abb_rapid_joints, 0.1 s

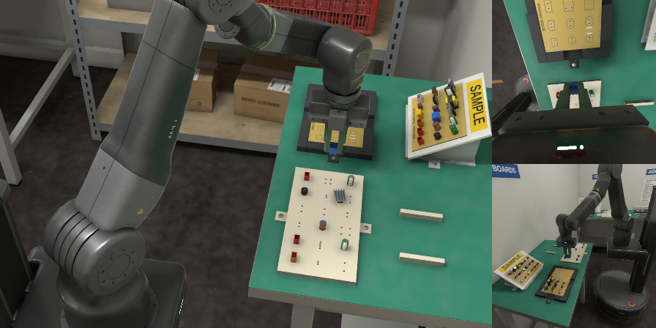R joints -54 41 80 0 59 -34, 422 391 59, 0 0 -100, 100 -4 0, 14. Torso joints 381. Base. Camera 374 -618 960, -9 72 -69, 99 14 1
MoveAbsJ [-54.2,40.8,80.0,0.0,59.0,-33.5], vmax, fine, tool0;
g_MoveTo 14.3;
Set_torso [381.0];
Set_base [0.0,0.0,0.0];

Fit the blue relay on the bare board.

MoveAbsJ [-57.1,45.3,71.1,0.1,63.3,-30.8], vmax, fine, tool0;
g_MoveTo 9.8;
Set_base [0.1,0.0,0.0];
